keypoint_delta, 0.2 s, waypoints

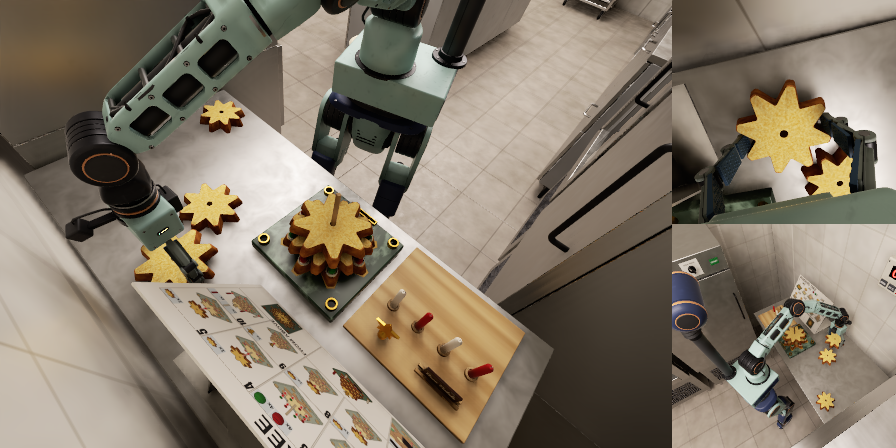R -247 571 282, 0 100 0, -76 0 65, 116. Base. Camera 608, 9 82 56, 99 -11 0

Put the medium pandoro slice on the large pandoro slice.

R509456502497500502504500496 B500500500
